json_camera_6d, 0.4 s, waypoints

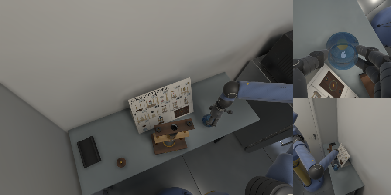R 441 138 1271, 1 46 89, -32 84 -43, 53, tips 0 -38 176, 15 38 178, -15 38 178. Base. Camera 1342, -1 -46 -89
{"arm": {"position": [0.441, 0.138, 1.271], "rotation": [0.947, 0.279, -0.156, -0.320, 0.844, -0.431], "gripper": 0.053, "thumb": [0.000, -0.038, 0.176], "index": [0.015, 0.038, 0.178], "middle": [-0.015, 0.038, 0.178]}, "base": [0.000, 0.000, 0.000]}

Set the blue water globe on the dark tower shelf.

{"arm": {"position": [0.341, 0.077, 1.156], "rotation": [0.948, 0.278, -0.156, -0.319, 0.844, -0.432], "gripper": 0.039, "thumb": [0.000, -0.018, 0.171], "index": [0.015, 0.021, 0.175], "middle": [-0.015, 0.022, 0.175]}, "base": [0.000, 0.000, 0.000]}
